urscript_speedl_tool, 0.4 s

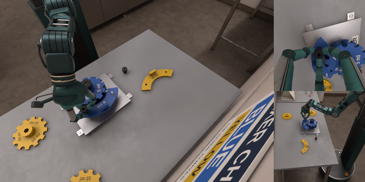R -209 477 223, 0 100 1, 6 -1 100, 24, tips 0 -24 151, 15 9 152, -17 10 152. Base. Camera 575, -3 85 53, 100 3 0

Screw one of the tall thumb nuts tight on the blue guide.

speedl(in_tool([0.000, -0.001, 0.001, 0.00, -0.02, 1.99]), a=5)
rq_move(226)
set_thumb([0.000, 0.050, -0.032])
set_index([-0.058, -0.034, -0.061])
set_middle([0.060, -0.035, -0.058])
set_base([0.000, 0.000, 0.000])
